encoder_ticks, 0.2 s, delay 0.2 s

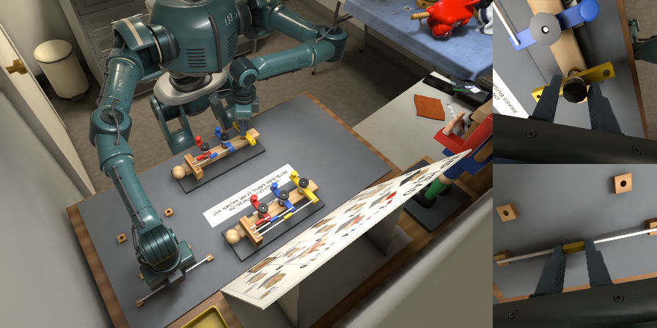R joints 94 35 -115 35 111 -80 -2, 612 -424 901, 1 0 -100, 1 100 0, 25. L joints 93 10 -87 108 -86 93 -28, 339 -33 966, 1 1 -100, -82 58 0, 33. Torso joints 365. Base. Camera 895 -431 1699, -48 36 -80, 58 82 2
3121,2445,742,2444,3306,1137,2023,25,3112,2167,1059,3274,1071,3104,1731,33,365,0,0,2048

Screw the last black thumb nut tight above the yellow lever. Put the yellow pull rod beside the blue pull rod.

3119,2444,743,2441,3307,1137,2021,0,3125,2165,1047,3271,1080,3092,2356,33,365,0,0,2048
